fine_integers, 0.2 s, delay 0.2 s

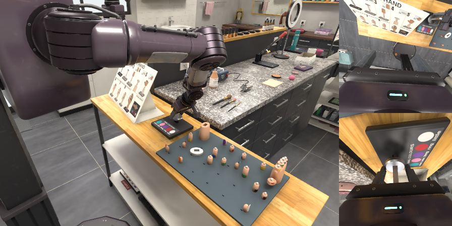R 575 -24 907, 7 54 -84, -99 13 1, 55. L 443 245 1278, 0 0 -100, 0 -100 0, 110. Base. Camera -84 -621 1437, 62 60 -51, 70 -71 1
57503,-2443,90720,-17484,20051,5279,5483,44300,24491,127775,-31416,-2,30,11000,0,0,0

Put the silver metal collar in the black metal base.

57511,-2407,87959,-17470,20049,5246,4513,44274,24464,127788,-31413,-3,43,11000,2,2,2
